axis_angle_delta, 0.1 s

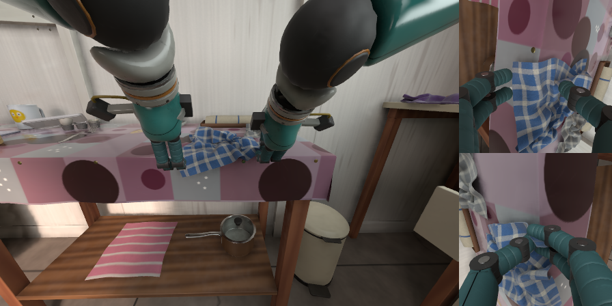R 522 -80 820, 74 1 -67, -67 -3 -74, 0, tips 0 -4 145, 12 -1 145, -12 5 147. L 486 109 842, 71 13 -70, 68 12 72, 51, tips 0 35 145, 12 -33 147, -12 -34 147. Base. Head 0 20. Camera 187 0 936, 94 0 -34, 0 -100 0

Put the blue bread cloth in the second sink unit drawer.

right position: 0.1 -0.6 0.1; gripper: 0.0; thumb: 0.0 3.2 -2.4; index: 0.0 -2.2 -1.4; middle: 0.0 -2.9 -1.7
left gripper: 5.2; thumb: 0.0 0.0 0.0; index: 0.0 0.0 0.0; middle: 0.0 0.0 0.0
base: 0.0 0.0 0.0
